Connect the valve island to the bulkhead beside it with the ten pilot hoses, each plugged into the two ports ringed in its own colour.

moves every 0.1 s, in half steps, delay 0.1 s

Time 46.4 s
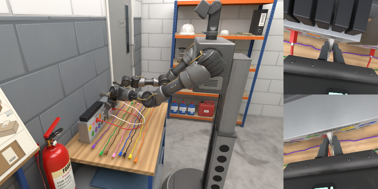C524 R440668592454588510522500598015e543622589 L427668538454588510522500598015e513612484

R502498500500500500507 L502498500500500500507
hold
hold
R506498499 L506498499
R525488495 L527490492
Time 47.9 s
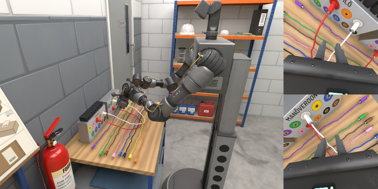C524 R467662594460587529562502579027e559631602 L451662522453588491477498597027e522626467

R573522527497542507500 L547524404505458505500
R576524529497542507500 L547524404505458505500
R576524531497542507500 L549524404505458505500
R578524530497542507500 L549524402505458505500
R578522529499542506500 L549524402503460505500
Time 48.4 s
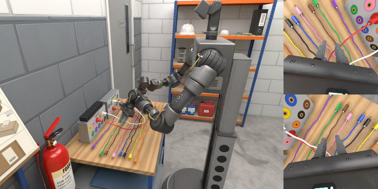C524 R485667600467586540585508552027e567630617 L462667499454586479445492583027e524630446

R578522529499540506500 L549524404503460503500
R576524529497540507500 L549524404505458503500
R578524529497540507500 L549522404505458505500
R575524527497542505500 L549524406505458505500
R575524527497540505500 L549524406505460505500
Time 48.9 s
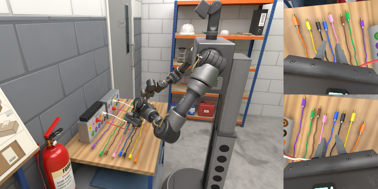C524 R504673607477585548597515521027e573626630 L474673475460585467421486560027e528628426

R575526527495540505500 L549526406505460505500
R577524525495540507500 L548526408505460503500
R575524525495540507500 L547526414507462503500
R564522521497532505500 L540522428507468503500
R546518517497524503500 L531518444505476503500
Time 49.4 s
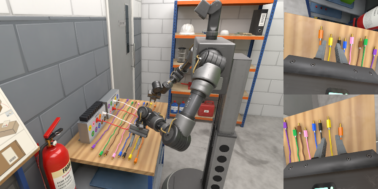C524 R522679613489586550597520488027e581624637 L486679453469586460407480530027e537626411

R526510509498514502500 L516510468502486502500
hold
hold
hold
R498502500500500498500 L500502500500500498500
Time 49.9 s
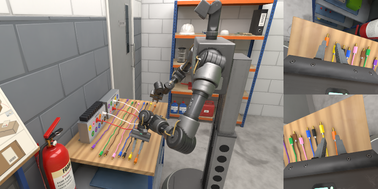C524 R527681615492586550595521479027e584624638 L489681448472587459405479521027e541626406

R498508502498500492500 L502510498499500494500
R501520504495502487500 L502520498497500486500
R501532506493504479500 L501530496493502479500
R502540508493504475500 L499536496493502475500
R501538506493504477500 L501538496493500477500
